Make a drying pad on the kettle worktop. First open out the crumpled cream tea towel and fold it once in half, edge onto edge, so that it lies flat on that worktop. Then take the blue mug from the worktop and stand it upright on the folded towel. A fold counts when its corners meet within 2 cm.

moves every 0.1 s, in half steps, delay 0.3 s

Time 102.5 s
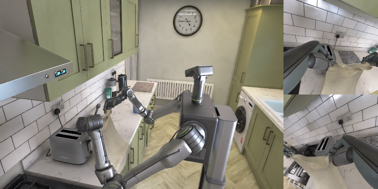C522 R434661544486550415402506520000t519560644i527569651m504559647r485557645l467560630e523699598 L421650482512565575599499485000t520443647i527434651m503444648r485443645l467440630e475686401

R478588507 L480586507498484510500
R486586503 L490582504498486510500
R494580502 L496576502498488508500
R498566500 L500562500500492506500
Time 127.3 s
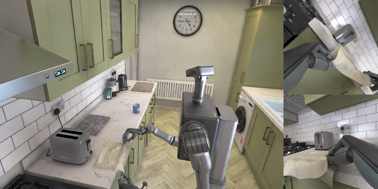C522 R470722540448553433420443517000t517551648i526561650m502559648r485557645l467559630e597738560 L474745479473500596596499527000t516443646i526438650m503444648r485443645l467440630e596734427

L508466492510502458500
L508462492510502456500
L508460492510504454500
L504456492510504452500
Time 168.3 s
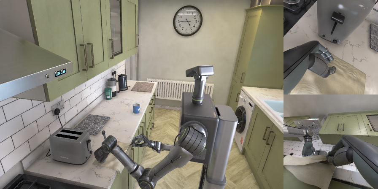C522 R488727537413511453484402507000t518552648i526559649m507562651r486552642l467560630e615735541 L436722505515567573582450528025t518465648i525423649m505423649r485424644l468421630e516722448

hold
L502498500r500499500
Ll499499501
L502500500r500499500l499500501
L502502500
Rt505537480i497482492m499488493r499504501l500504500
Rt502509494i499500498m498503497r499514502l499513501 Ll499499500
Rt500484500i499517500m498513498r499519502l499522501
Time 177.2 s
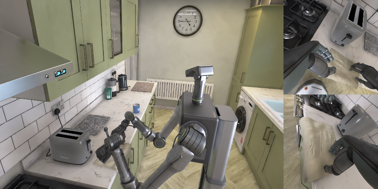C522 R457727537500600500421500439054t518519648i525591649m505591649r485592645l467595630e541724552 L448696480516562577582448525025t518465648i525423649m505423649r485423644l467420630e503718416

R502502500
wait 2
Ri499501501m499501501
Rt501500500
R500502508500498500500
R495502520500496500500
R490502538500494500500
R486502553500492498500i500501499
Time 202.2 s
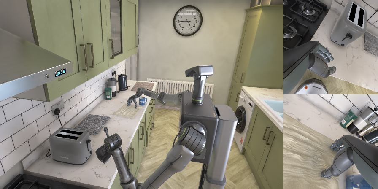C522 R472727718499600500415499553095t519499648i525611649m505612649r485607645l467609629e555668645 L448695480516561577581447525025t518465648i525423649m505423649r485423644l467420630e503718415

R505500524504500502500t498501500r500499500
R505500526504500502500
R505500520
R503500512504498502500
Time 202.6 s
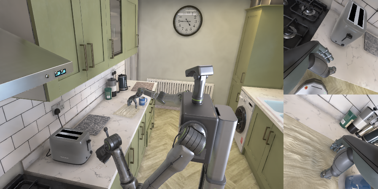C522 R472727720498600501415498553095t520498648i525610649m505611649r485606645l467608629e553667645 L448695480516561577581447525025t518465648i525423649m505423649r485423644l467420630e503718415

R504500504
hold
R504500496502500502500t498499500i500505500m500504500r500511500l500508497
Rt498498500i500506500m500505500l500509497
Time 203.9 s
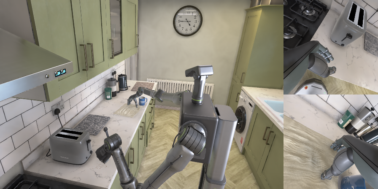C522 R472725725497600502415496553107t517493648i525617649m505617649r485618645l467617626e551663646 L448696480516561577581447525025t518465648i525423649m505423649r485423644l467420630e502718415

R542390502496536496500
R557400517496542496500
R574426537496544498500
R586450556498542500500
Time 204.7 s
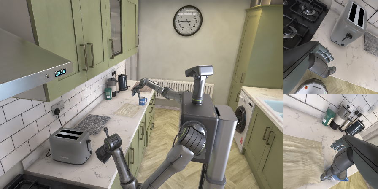C522 R485699729499600501435499576111t517491648i525620649m505620649r485620645l467620624e567657653 L448695480516561577581447525025t518465648i525423649m505423649r485423644l467420630e503718415

R539492526500514500500
hold
R508496502
hold
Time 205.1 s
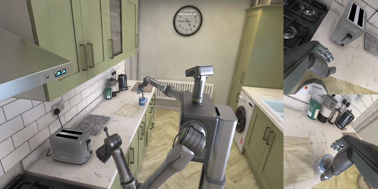C522 R498697739499600500451499587111t517491648i525620649m505620649r485620645l467620624e571653655 L448695480516561577581447525025t518465648i525423649m505423649r485423644l467420630e503717415

hold
hold
hold
R506514500
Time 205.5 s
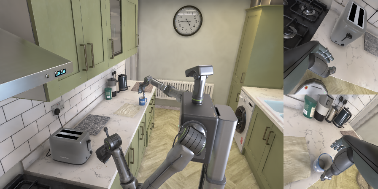C522 R499697741499600500453500588111t517491648i525620649m505620649r485620645l467620624e571652655 L448695480516561577581447525025t518465648i525423649m505423649r485423644l467420630e503717415

R508532502
R508550504
R506558502
R504558500
R502556498
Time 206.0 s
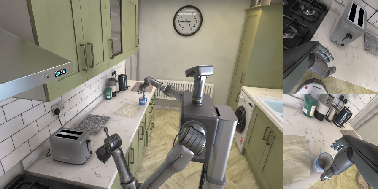C522 R500701741499600500452500588111t517491648i525620649m505620649r485620645l467620624e570654654 L448695480516561577581447525025t518465648i525423649m505423649r485423644l467420630e503718415

R502552496
R502546498
R502538496
R502528496
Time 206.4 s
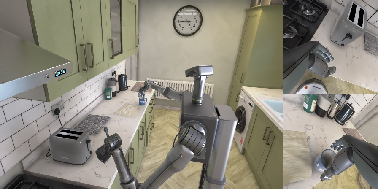C522 R500710742499600500452500588111t517491648i525620649m505620649r485620645l467620624e569657653 L448695480516561577581447525025t518465648i525423649m505423649r485423644l467420630e503718415

R502516496
hold
hold
hold
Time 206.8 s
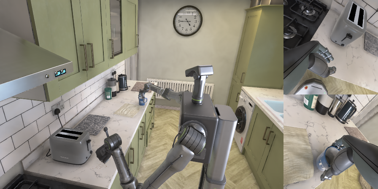C522 R500717742499600500452500588111t517491648i525620649m505620649r485620645l467620624e567660652 L448695480516561577581447525025t518465648i525423649m505423649r485423644l467420630e503718415

Rt500502500i500499500m500498500r500498500l500499500
Rt500506500i500495500m500495500r500495500l500497502
Rm500495500r500495500l500499501
Rt500505500i500496500m500495500r500495500l500501500
Rt500505500i500496500m500495500r500495500l500499501
Rt500505500i500496500m500495500r500495500l500496502
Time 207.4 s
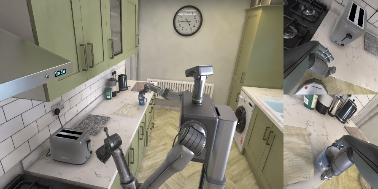C522 R500718742499600500452500588103t518496648i525616649m505616649r485617645l467618625e567661652 L448695480516561577581447525025t518465648i525423649m505423649r485423644l467420630e503718415

Rt500505500i500496500m500495500r500495500
Rt500505500i500496500m500495500r500495500l500496502
Rt500505500i500496500m500495500r500495500l500496502
Rt500504500i500496500m500495500r500495500l500496502
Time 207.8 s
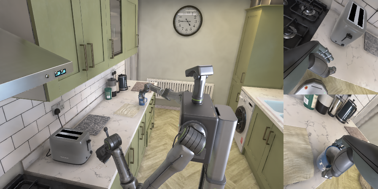C522 R500718742499600500452500588091t518502648i525611649m505610649r485610644l467615627e567661652 L448695480516561577581447525025t518465648i525423649m505423649r485423644l467420630e503718415

Rt500504500i500496500m500495500r500495500l500495502
Rt500499500i500496500m500495500r500495500l500496501
Ri500496500m500495500r500495500l500495501
Ri500496500m500495500r500495500l500495500
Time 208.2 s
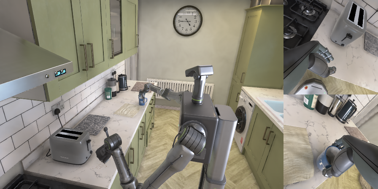C522 R500718742499600500452500588081t518506648i525606649m505604649r485604644l467610629e567661652 L448695480516561577581447525025t518465648i525423649m505423649r485423644l467420630e503718415

Ri500496500m500495500r500495500l500495500
Ri500495500m500501500r500495500l500495500
Ri500495500r500495500l500495500
Ri500495500r500495500l500495500
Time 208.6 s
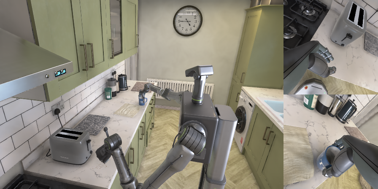C522 R500718742499600500452500588076t518506648i525601649m505598649r486598644l467603630e567661652 L448695480516561577581447525025t518465648i525423649m505423649r485423644l467420630e503718415

Rt500507500i500498500m500497500r500499500
Rt501518499i500493499m500494499
Rt502528498i500488499m500492499
Rt502527498i500485498m500493499
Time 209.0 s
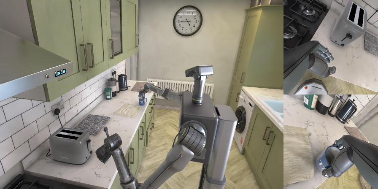C522 R500718742499600500452500588075t518505648i525596649m505599649r486591645l467596630e567661652 L448695480516561577581447525025t518465648i525423649m505423649r485423644l467420630e503718415

Rt501529497i499482498m500490499l500499500
Rt501528497r500498500l500497500
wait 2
R504482496
R502466494
R500442492
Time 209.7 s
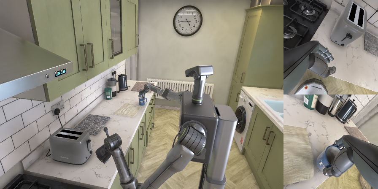C522 R500718742499600500452499588070t518509648i525597649m505596649r486591645l467592630e567661652 L448695480516561577581447525025t518465648i525423649m505423649r485423644l467420630e503718415

R497426486502498502500
R479426467502494502500
R460444446500486500500
R443464427500482500500
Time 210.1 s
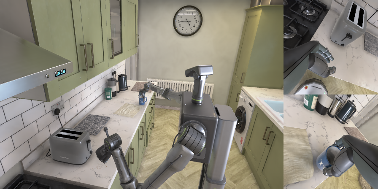C522 R500713742499600500452499588070t518509648i525597649m505596649r486590645l467592630e569659653 L448695480516561577581447525025t518465648i525423649m505423649r485423644l467420630e503717415

R432480417500480500500
R428490413500478500500
R428492411500478500500
R428492411500478498500
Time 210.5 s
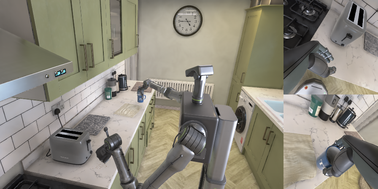C522 R493705734498600501446499584070t518509648i525597649m504596649r486590645l467592630e571660653 L448695480516561577581447525025t518465648i525423649m505423649r485423644l467420630e503717415

R426492411500478500500
R426492411498478500500
R428496413498478500500
R437508423500480500500
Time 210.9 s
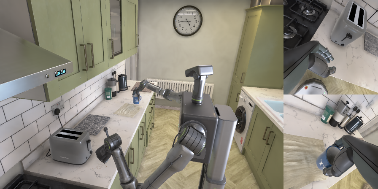C522 R482705721499600501438499578070t518509648i525597649m504596649r486590645l467592630e569663652 L448695480516561577581447525025t518465648i525423649m505423649r485423644l467420630e503718415

R451522438500484500500
R470534459
R485538479
R496536490
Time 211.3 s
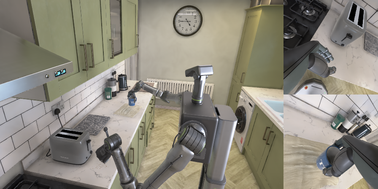C522 R469705707499600501428499569070t518509648i525597649m504596649r486590645l467592630e562669648 L448695480516561577581447525025t518465648i525423649m505423649r485423644l467420630e503718415

R502528496
R502516496
hold
hold
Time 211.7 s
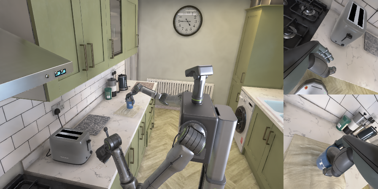C522 R466712703499600500426499567070t518509648i525597649m504596649r486590645l467592630e561672646 L448695480516561577581447525025t518465648i525423649m505423649r485423644l467420630e503718415

hold
hold
hold
hold
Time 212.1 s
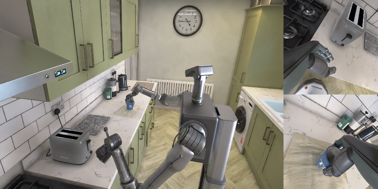C522 R466714703499600500426499567070t518509648i525597649m504596649r486590645l467592630e561673645 L448695480516561577581447525025t518465648i525423649m505423649r485423644l467420630e503718415

R502494498
hold
hold
R502494498
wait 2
R502480492
R501468480
R496458454502496500500
R493458426502494500500
R486468397500490500500
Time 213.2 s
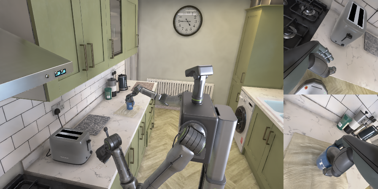C522 R466714703499600500426499567070t518509648i525597649m504596649r486590645l467592630e561673645 L448695480516561577581447525025t518465648i525423649m505423649r485423644l467420630e503718415

R483480377500488500500
R482490365498486500500
R482494361498486500500m501490498
R480496361498486500500
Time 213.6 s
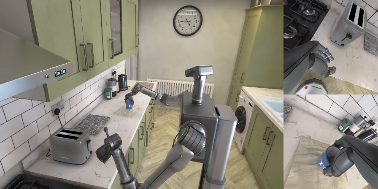C522 R464708691499600501423498564070t517509648i525597649m504596649r486590645l467592630e564675645 L448695480516561577581447525025t518465648i525423649m505423649r485423644l467420630e503718415

R480498359498486500500
R480498359498484498500
R480496359498484498500
R480496359498484498500
